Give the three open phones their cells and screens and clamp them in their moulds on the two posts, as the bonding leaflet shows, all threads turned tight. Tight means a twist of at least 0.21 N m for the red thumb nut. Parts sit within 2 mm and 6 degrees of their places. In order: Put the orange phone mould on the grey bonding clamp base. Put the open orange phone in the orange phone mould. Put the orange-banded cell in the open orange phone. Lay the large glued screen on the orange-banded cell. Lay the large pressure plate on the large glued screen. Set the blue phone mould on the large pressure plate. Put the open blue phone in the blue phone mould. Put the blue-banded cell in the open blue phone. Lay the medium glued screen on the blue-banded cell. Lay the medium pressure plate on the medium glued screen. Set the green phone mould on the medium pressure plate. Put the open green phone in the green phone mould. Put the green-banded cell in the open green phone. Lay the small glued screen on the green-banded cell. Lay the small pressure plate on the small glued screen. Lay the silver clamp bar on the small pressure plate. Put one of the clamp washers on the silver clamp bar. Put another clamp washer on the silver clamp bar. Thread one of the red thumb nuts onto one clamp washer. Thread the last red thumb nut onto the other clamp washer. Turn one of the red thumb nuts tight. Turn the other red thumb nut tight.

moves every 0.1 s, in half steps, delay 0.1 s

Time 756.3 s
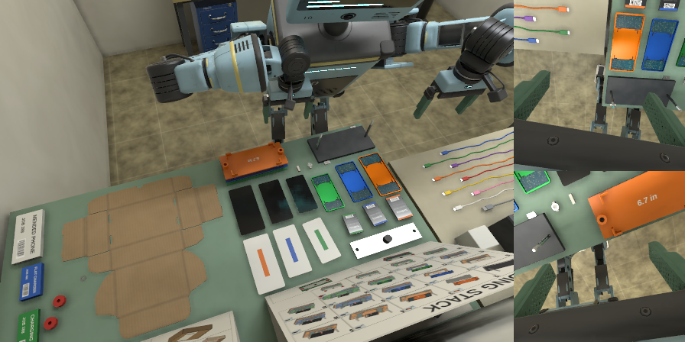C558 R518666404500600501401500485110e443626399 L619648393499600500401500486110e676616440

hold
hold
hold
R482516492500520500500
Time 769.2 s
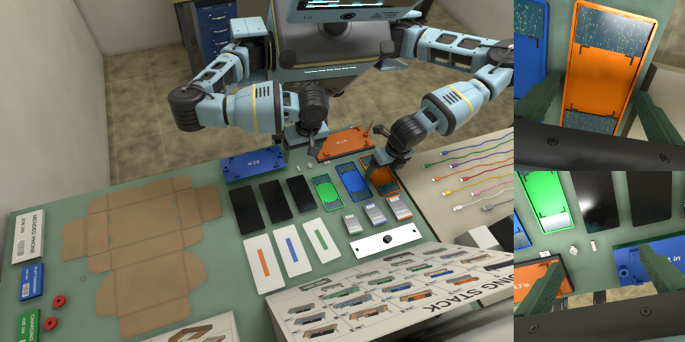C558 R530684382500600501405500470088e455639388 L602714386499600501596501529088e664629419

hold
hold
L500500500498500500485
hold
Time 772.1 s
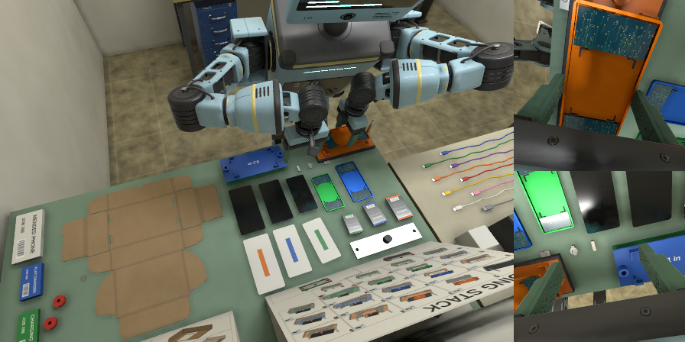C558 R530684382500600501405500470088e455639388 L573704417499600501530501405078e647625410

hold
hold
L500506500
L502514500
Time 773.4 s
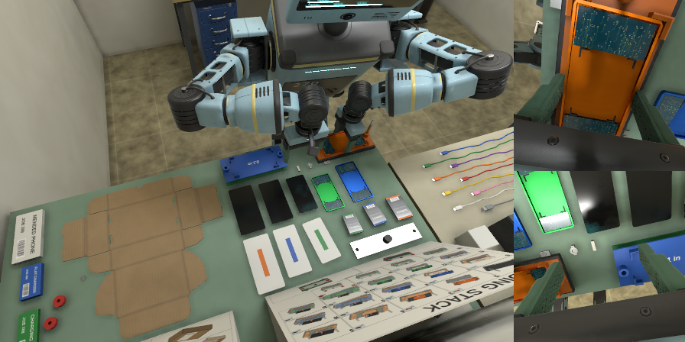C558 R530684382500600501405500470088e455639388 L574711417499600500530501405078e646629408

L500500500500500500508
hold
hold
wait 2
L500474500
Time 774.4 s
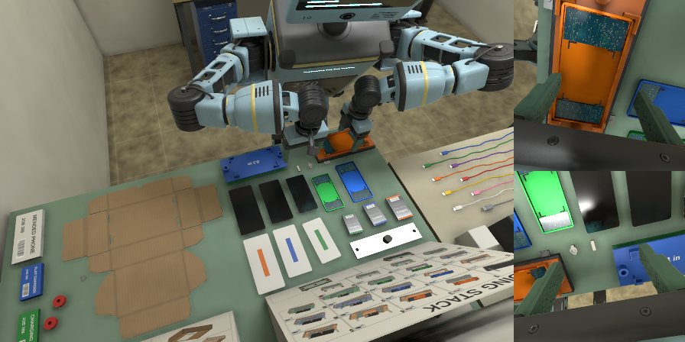C558 R530684382500600501405500470088e455639388 L577701411499600500530500405086e650626411

L563484393500500498503e542512521
L565492390e534518515
L564496388e522520507
L565498390e513520501
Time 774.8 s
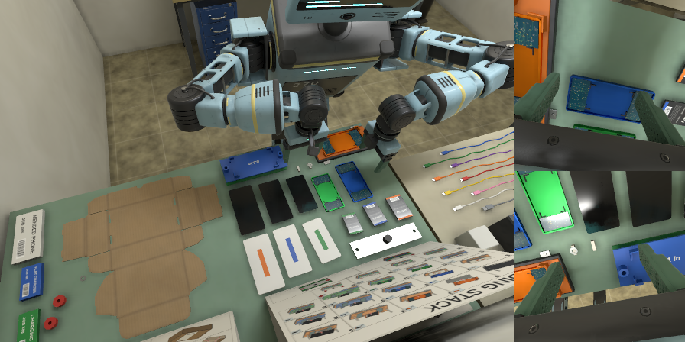C558 R530684382500600501405500470088e455639388 L591698387499600500530501405089e660628416

L564498388e501518494
L563502391500500500500e493518489
L558508398
L544518424
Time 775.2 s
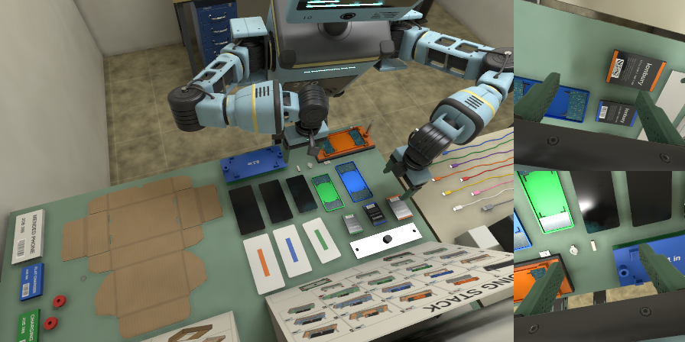C558 R530684382500600501405500470088e455639388 L605698363499600501530501405089e661632415

L525524451
L511518477
hold
hold
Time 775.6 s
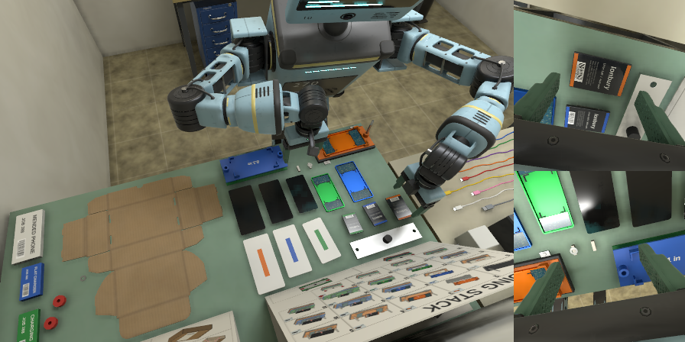C558 R530684382500600501405500470088e455639388 L610702354499600501530501405089e658636413

hold
L498524499
L496548499
L498552500
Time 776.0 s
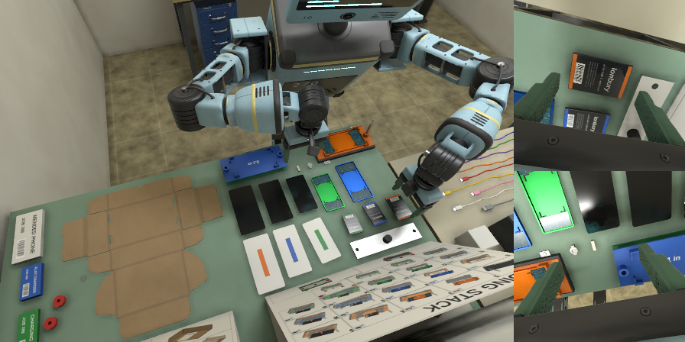C558 R530684382500600501405500470088e455639388 L609705354499600500530501405089e658637412

L500542500
L500524500
hold
hold
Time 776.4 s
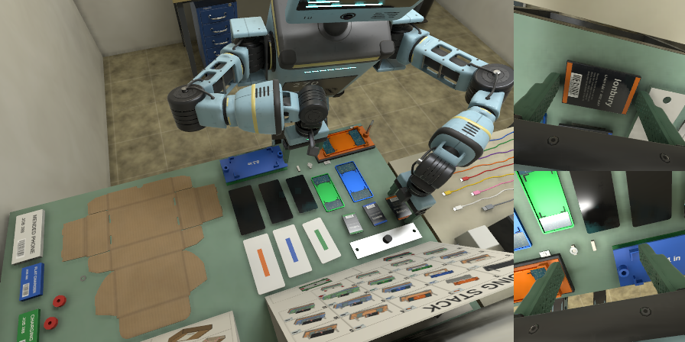C558 R530684382500600501405500470088e455639388 L609713354499600500530500405089e658642411

L500498500500500500487
hold
hold
hold
L498496500
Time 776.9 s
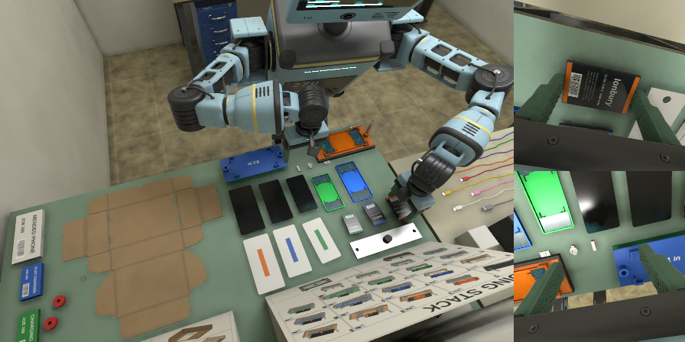C558 R530684382500600501405500470088e455639388 L609712354499600500530500405080e658642411

L497476503500496500495
L493454512500490500500
L474452547500472500500e509462514
L454462583500450500500e513456520
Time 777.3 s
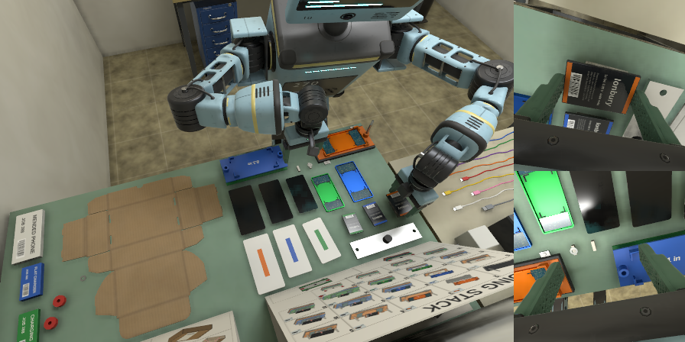C558 R530684382500600501405500470088e455639388 L608706356499600500536500407079e659639412

L444476595500438500500e508462517
L444488595500432500500e501466512
L449494590502430500500e494466508
L452494585502430500500
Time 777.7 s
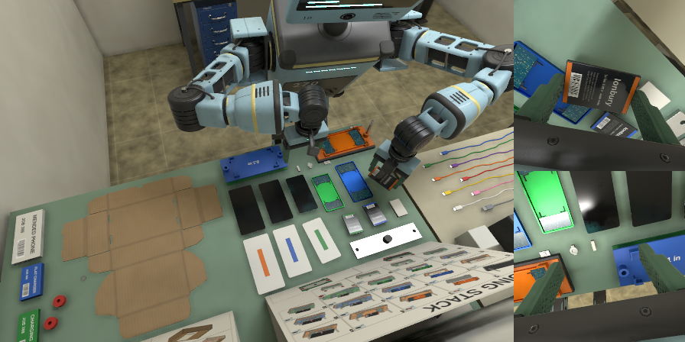C558 R530684382500600501405500470088e455639388 L596701377500600500575500433079e660630416

L452492583500428502500
L450492584500428502500
L449492588500428500500e469462497
L445496591502430500500e457460494
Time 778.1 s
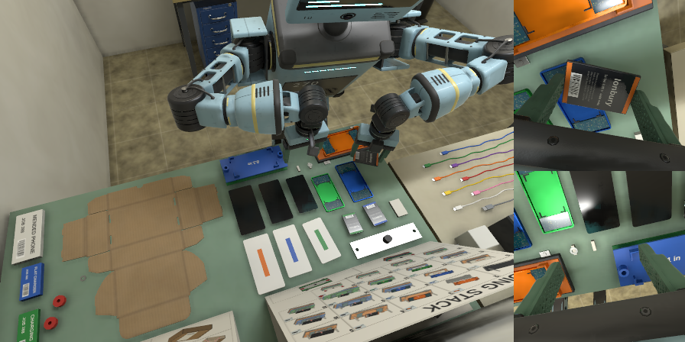C558 R530684382500600501405500470088e455639388 L586700395500600500598500481079e657624416

L443504598502434501500e449460491
L444514595500442502500
L463530562500464500500
L484544526502484500500
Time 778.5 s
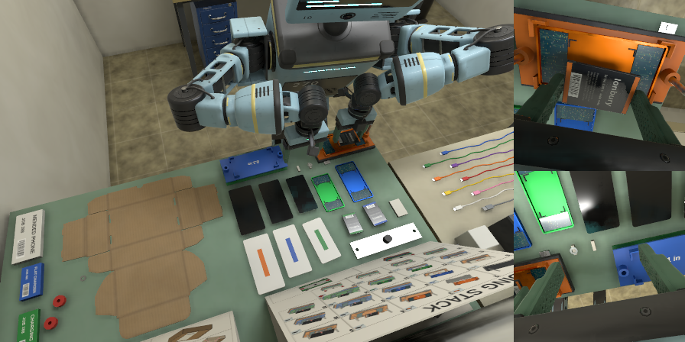C558 R530684382500600501405500470088e455639388 L574702416500600500597500526079e646615415

L497532505
hold
hold
hold
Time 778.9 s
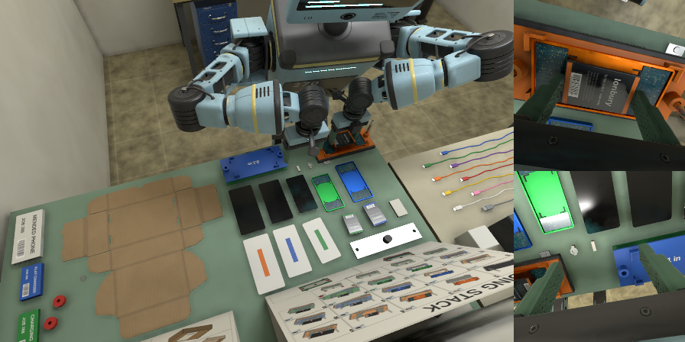C558 R530684382500600501405500470088e455639388 L574707417500600501595499530079e642617412

L500504500498498500500
L500510500
L500512500
L502512500
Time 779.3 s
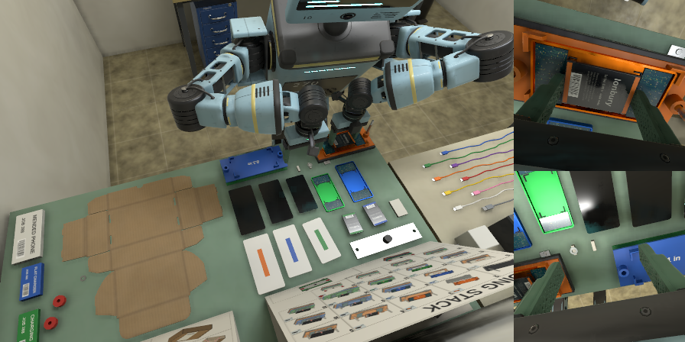C558 R530684382500600501405500470088e455639388 L574708417500600500595500531079e641617411

hold
hold
hold
L500500500500500500510
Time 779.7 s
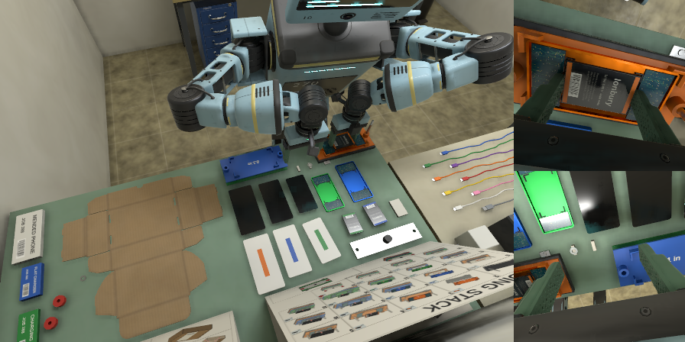C558 R530684382500600501405500470088e455639388 L574710417500600500595500531079e641618411

L500500500500500500509
hold
hold
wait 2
R478508485 L500476500
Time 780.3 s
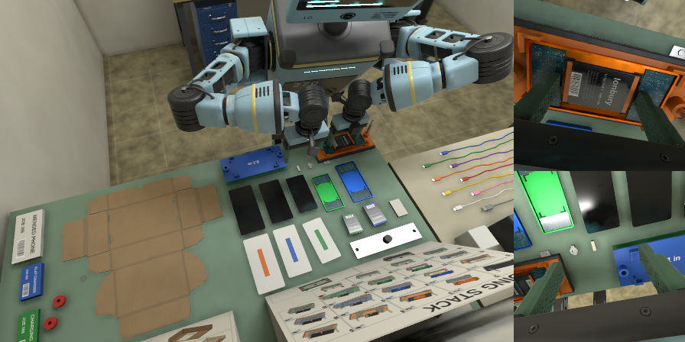C558 R530684382500600501405500470088e455639388 L574710417500600500595500531088e641618411

R453516464500498500500 L500448500500500500497
R426524446 L498428500500504500500e517462529
R408530433 L502420501500510500492e527472529
R399534427 L521416501500530500500e550494529
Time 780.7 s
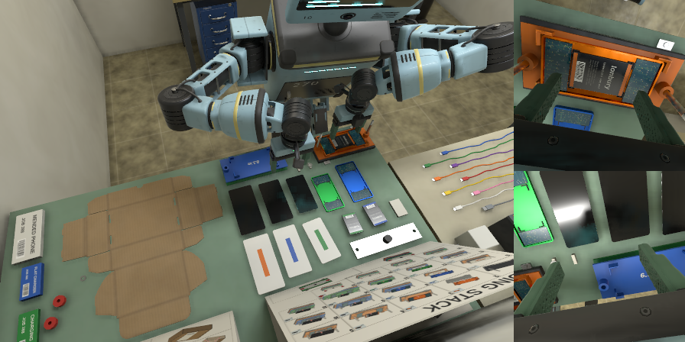C558 R518688373500600501405501469088e447642392 L574698417500600500596500529079e644613415

R399534427 L543420500502552500492e572522526
R403538428 L562444500502562500500e579536529
R408542431 L571470498500564500494
R431544450 L576484499500566498500
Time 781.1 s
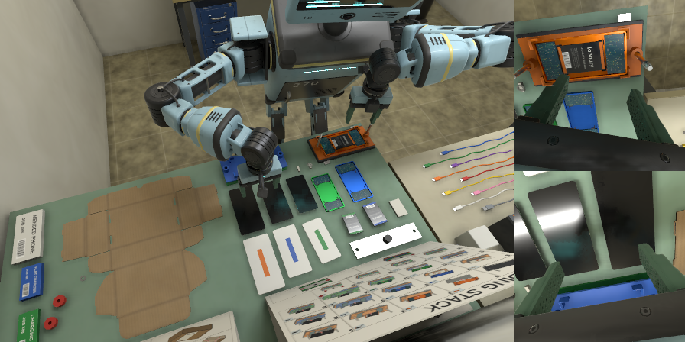C558 R496696357501600501405501469088e435648400 L584683417500600500600500490064e658616421

R463538472 L572486500501566498493
R485524489 L572488500501566498500
L572488500500566500493
L572488500500566500500e556530557
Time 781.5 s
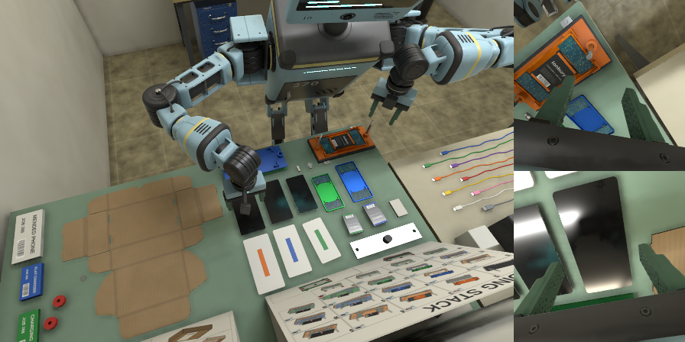C558 R488703352501600501405501469088e432652403 L600680417500600500583500444050e674624431

L574488499500566498491
L580486500500564498500
L586486500501562498496
L574488499502548500500
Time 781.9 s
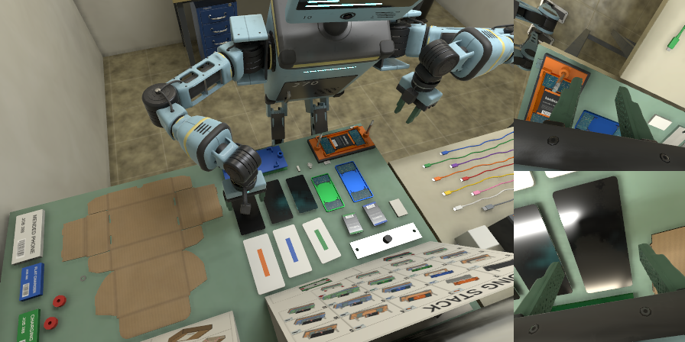C558 R488703352500600501405501469088e432651403 L616677417500600500546500411036e686632444

L555490499500530500500
L529494499500516498500
hold
L500500498500500500500
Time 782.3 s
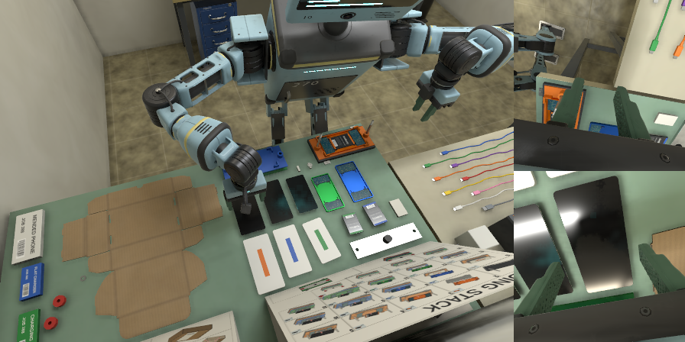C558 R489703352500600501405501469088e432651403 L626675417500600500527500404036e692637454

hold
R500504500
R500526500
R500548500
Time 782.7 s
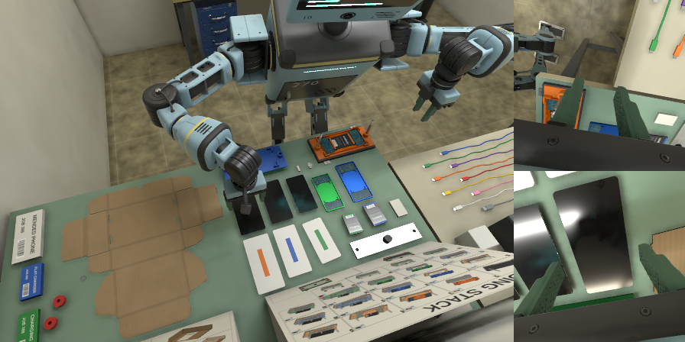C558 R489704352500600501405501469088e432652403 L626675417500600500528500404036e692637454

R500550500
R500540500e500508500
R500522500
hold
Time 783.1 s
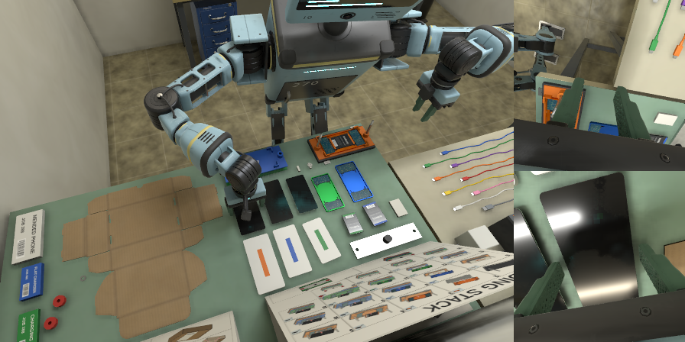C558 R489713352500600501405501469088e432655403 L626675417500600500528500404036e692637454

hold
hold
R500500500500500500486
hold
hold
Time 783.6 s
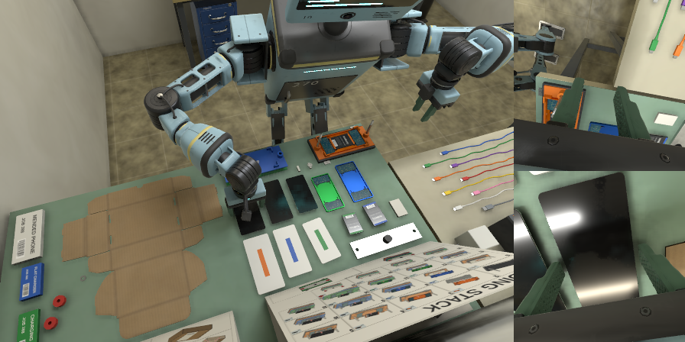C558 R489714352500600501405501469080e432655403 L626675417500600500528500404036e692637454

hold
R500488500
R500466500502500500495
R510448508500504500500
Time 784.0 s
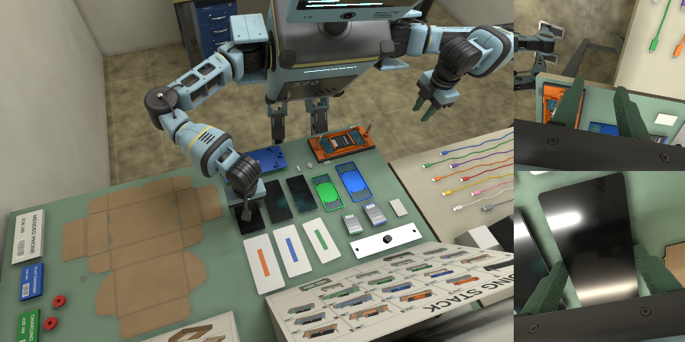C558 R489713352500600501405501469077e432654403 L626675417500600500528500404036e692637454

R529440520500512500500
R553444541500522502500
R578454560500532502500e528472477
R593462571500542500500
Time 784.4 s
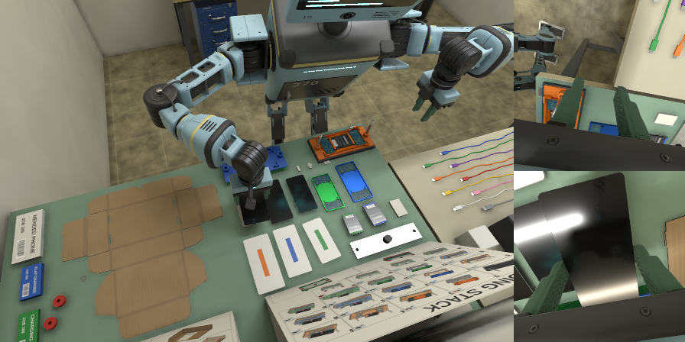C558 R495701357500600501402500478077e433650401 L626675417500600500528500404036e692637454

R598468576501550498500
R598472576501556498500
R600474575500560500500e565472460 Le500500500
R600472575500562500500e575464460 Le500502500
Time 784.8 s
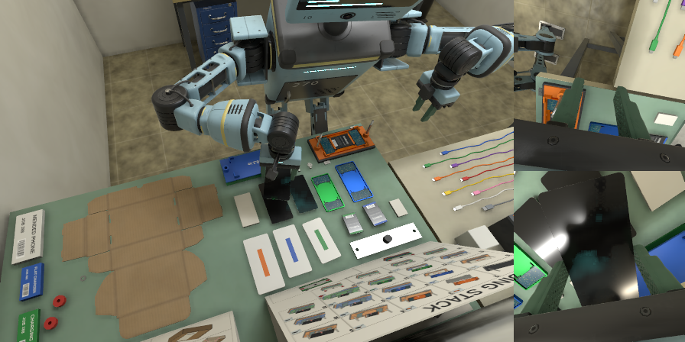C558 R516694373500600501401500514077e443645394 L626675417500600500528500404036e692637454

R600472577502562500500e584466462
R598474576502562500500e593460468
R598474576500562498500
R598476576500562498500
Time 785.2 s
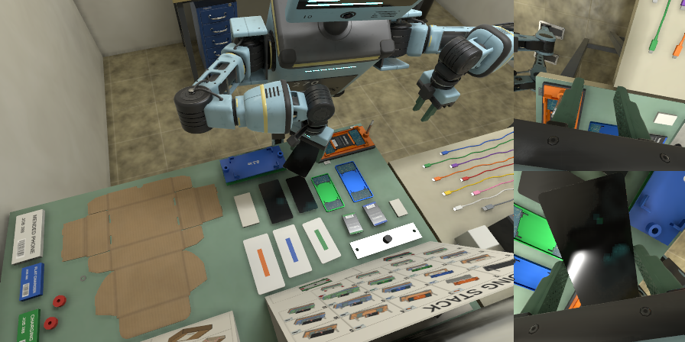C558 R537687389499600501418499557077e462637386 L626675417500600500528500404036e692637454

R599472573500558498500
R600480575502552500500e613454500
R600490575502546500500
R583514565500538500500
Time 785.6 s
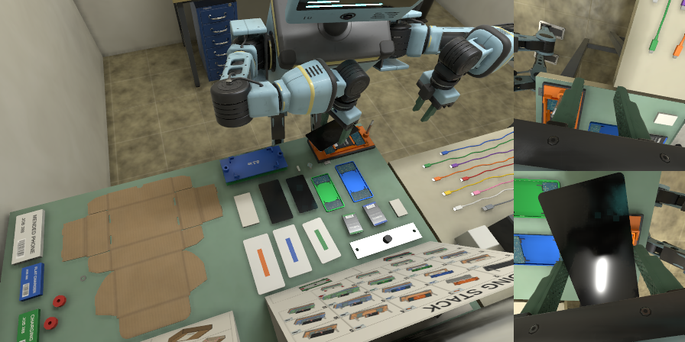C558 R559682406499600501450499586077e486627384 L626675417500600500528500404036e692637454

R558546544500526498500
R530572522500514498500
R510584508
R500580502
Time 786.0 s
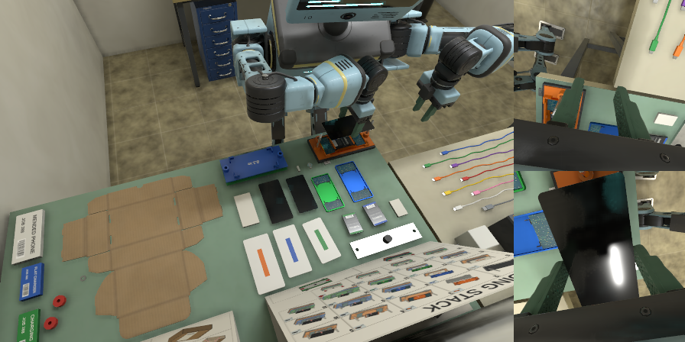C558 R573691416499600501469499595077e504628385 L626675417500600500528500404036e692637454

R498566500e506532492
R498542500e505518497
R500518500e504508499
hold
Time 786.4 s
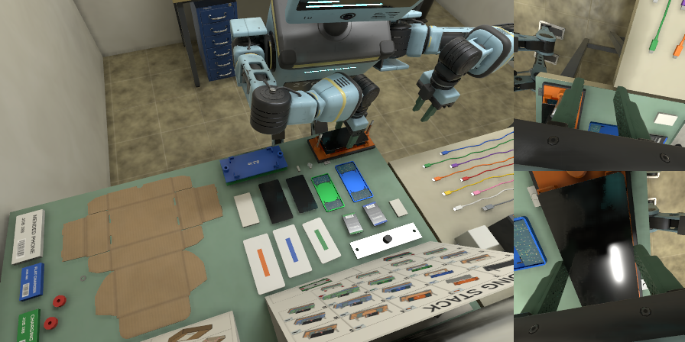C558 R573705417499600501469499595077e506635383 L626675417500600500528500404036e692637454

R500500498500502500500
hold
hold
R500508500
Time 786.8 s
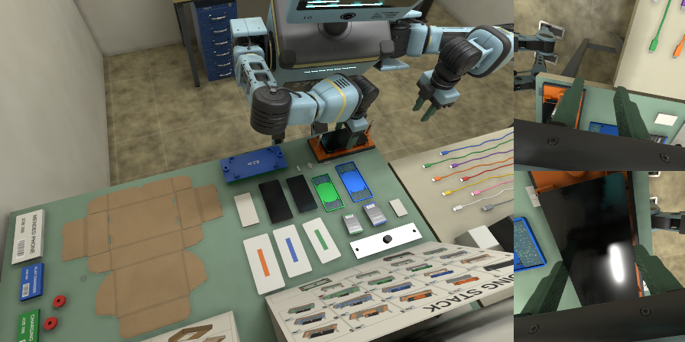C558 R573706416500600501470499595077e506635383 L626675417500600500528500404036e692637454

R500514500
R500518502
R500516502
R500510500
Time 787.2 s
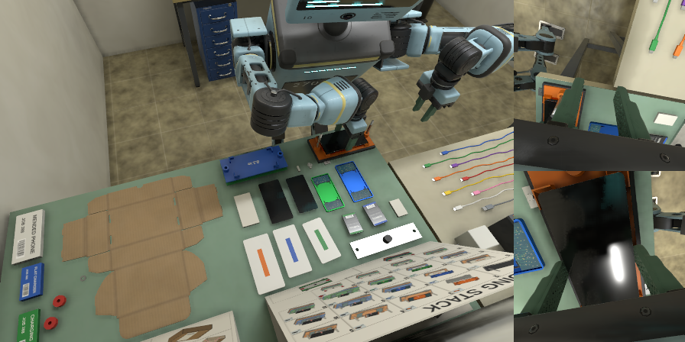C558 R573708416499600501470499595077e506636383 L626675417500600500528500404036e692637454

hold
hold
R500502500500500500510
R500502500500500500509
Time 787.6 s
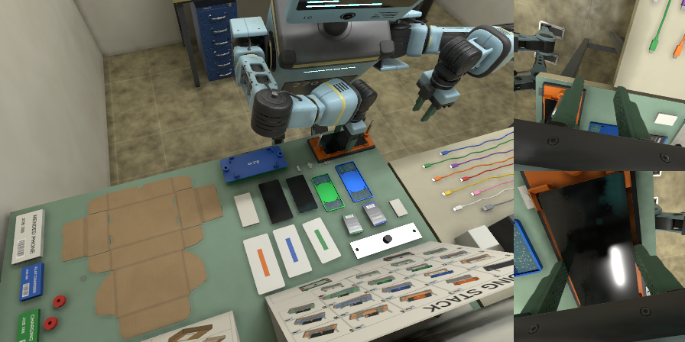C558 R573709416500600501470499595077e507637383 L626675417500600500528500404036e692637454

hold
R500500500
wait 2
R500474500
R497446497500504500500
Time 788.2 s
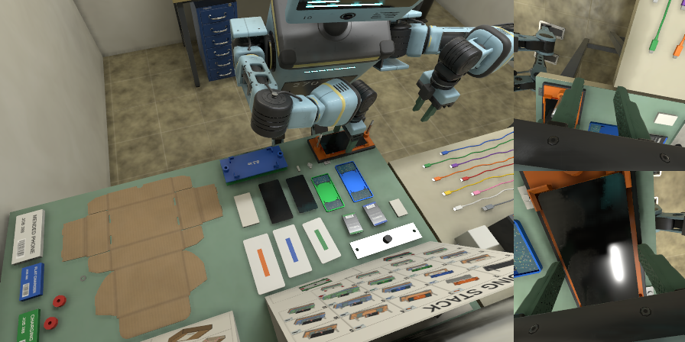C558 R573709416500600501470499595086e507637383 L626675417500600500528500404036e692637454

R487420478500512500500
R472410459500522500500e446450506
R455428432500528500500e423460504
R441456413500534500500
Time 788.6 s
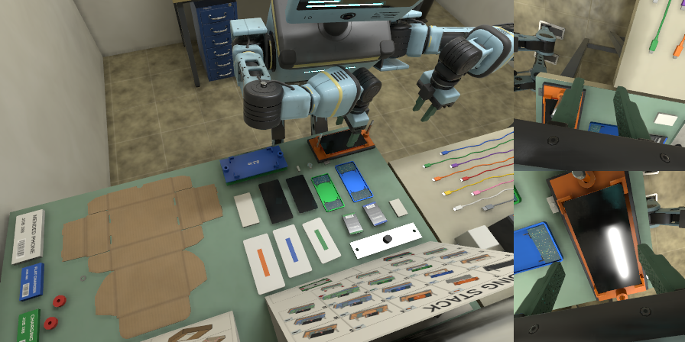C558 R570694412500600501478499598086e499629384 L626675417500600500528500404036e692637454

R434480401500538500500
R433496399500540502500
R433504399500544502500
R431508397500546500500
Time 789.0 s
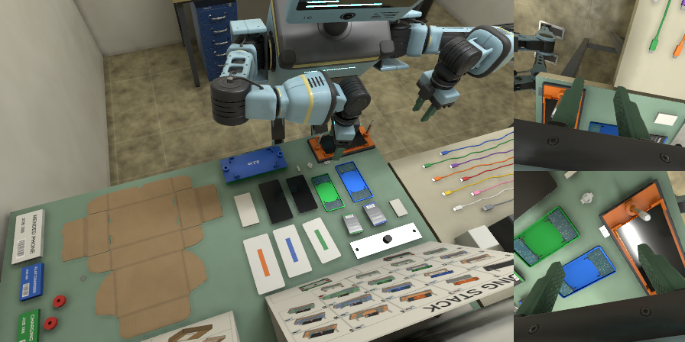C558 R556688391500600501506499600086e480628384 L626675417500600500528500404036e692637454

R431510397500546500500e439512510
R431510399498548500500e451506511
R433508399498548500500
R433510399500548500500
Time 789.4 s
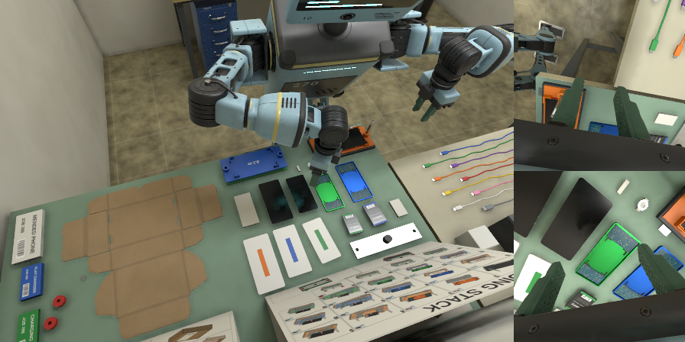C558 R541690369501600502541498591086e466631386 L626675417500600500528500404036e692637454

R433510397500548502500
R431510397499546502500
R433510399498544500500
R433510399498542500500
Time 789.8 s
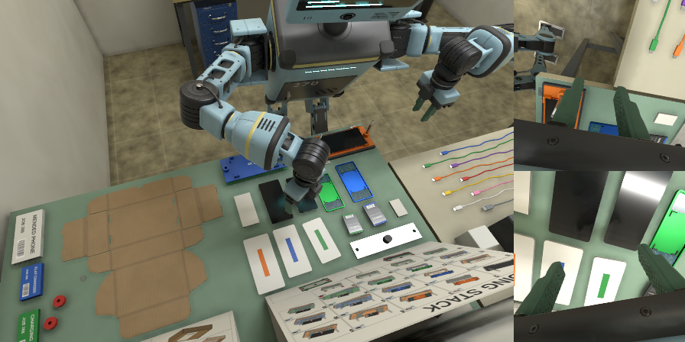C558 R526692346500600502571498570086e461635387 L626675417500600500528500404036e692637454

R433510399498540500500
R434514401498536500500
R439524407499532502500
R445534414499526502500
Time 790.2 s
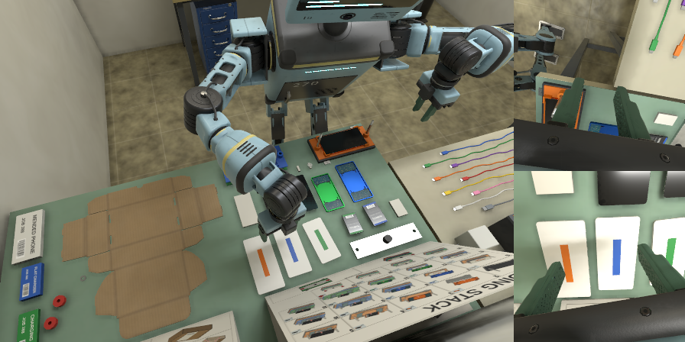C558 R511695324501600502589498545086e464639385 L626675417500600500528500404036e692637454

R463540439498518500500
R482542467498512500500
R497530486
R501512496
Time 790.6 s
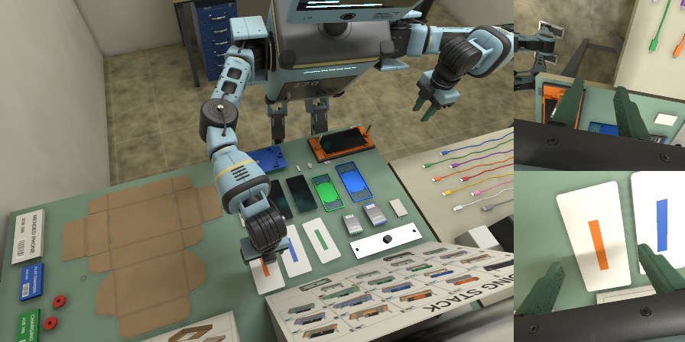C558 R501703311501600502595499531086e473645381 L626675417500600500528500404036e692637454

hold
hold
R502524500500500498497
R504548499
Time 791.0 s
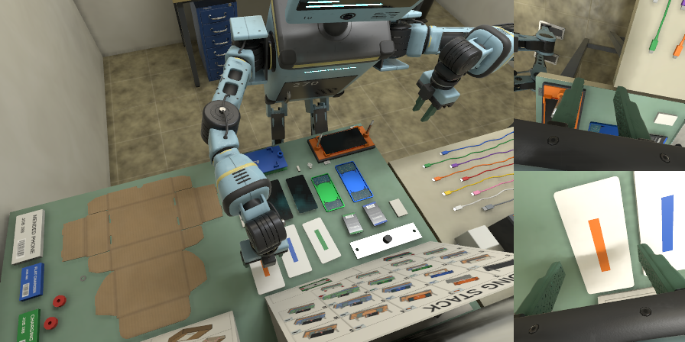C558 R502705310500600501595499530086e474646381 L626675417500600500528500404036e692637454

R502552500
R502540500
R500522500
R500506500
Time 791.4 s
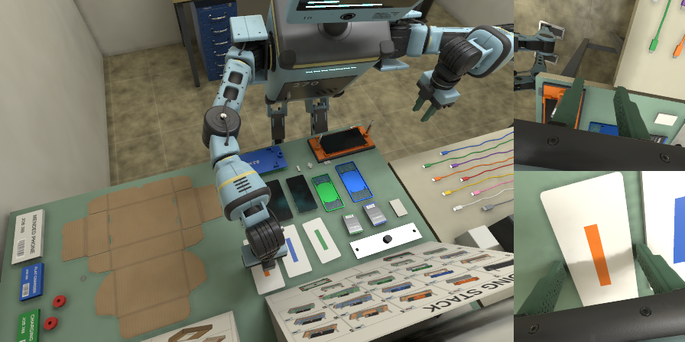C558 R502715310501600501595499530083e474651381 L626675417500600500528500404036e692637454

R500500500
hold
R500500500500500500490
hold
hold
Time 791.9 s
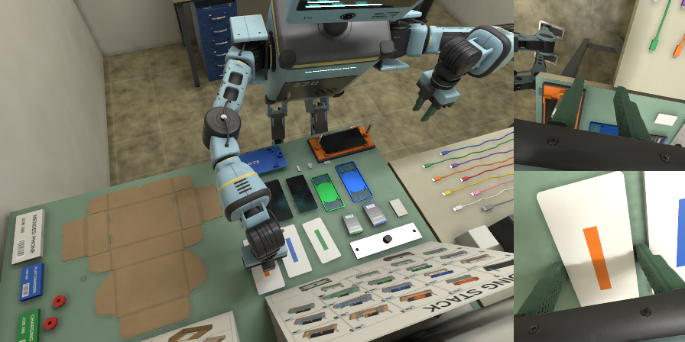C558 R502715310501600501595499530078e474652381 L626675417500600500528500404036e692637454

hold
R500496500500500500494
R500476502500498500500
R506450507500496500500e493466504
R521434530500488500500
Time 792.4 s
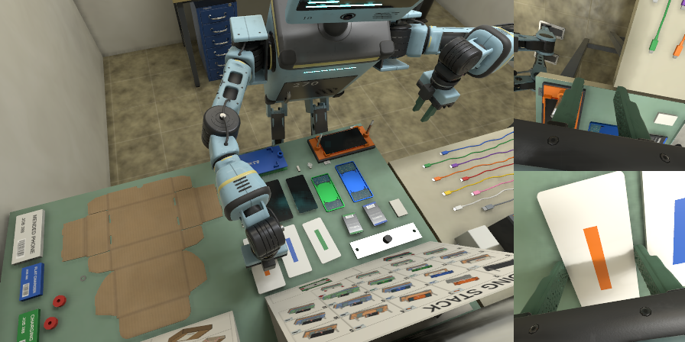C558 R502712311501600501595499531077e473651381 L626675417500600500528500404036e692637454

R538428559500478500500
R554438582500470500500
R564454596502464500500
R570468605502458500500
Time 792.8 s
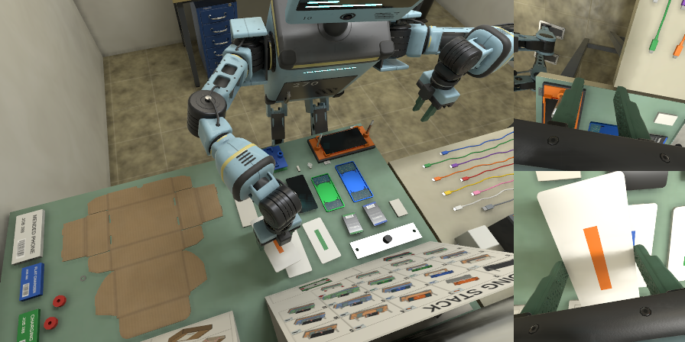C558 R512698324501600501588499548077e465640384 L626675417500600500528500404036e692637454

R572474606502454500500
R572476606502452500500
R572478606502450500500e505474505
R573478608500448500500
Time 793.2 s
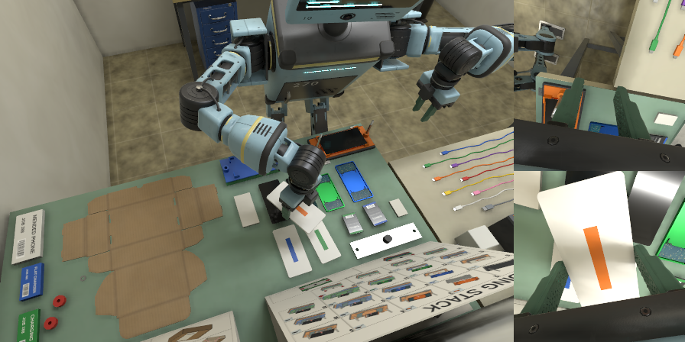C558 R527692347500600501566499575077e461635386 L626675417500600500528500404036e692637454

R573478608500448500500
R573478608502448500500
R572480606502448500500
R574478606502448500500
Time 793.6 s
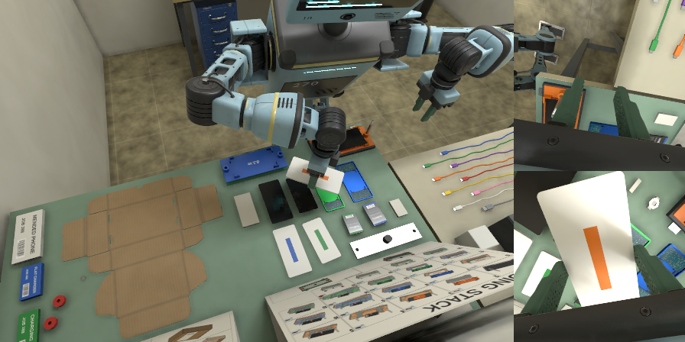C558 R542687371500600501532499595077e466630386 L626675417500600500528500404036e692637454

R572478606502450500500e567474495
R572478606500454500500
R572480606500458500500
R570486607502460500500
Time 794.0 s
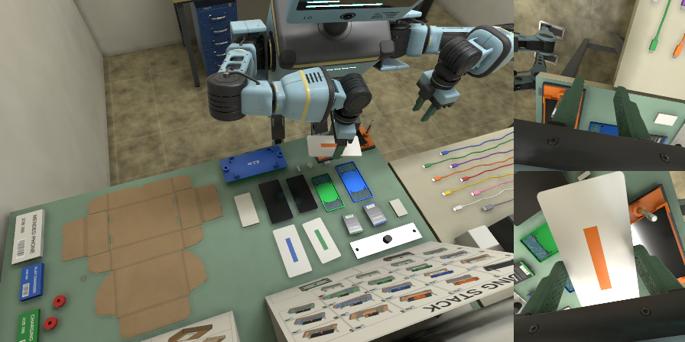C558 R558682394500600500496500600077e480625385 L626675417500600500528500404036e692637454

R569496603502464500500
R557526583502474500500
R540556556500482498500e560516500
R519576528500490498500e536526496
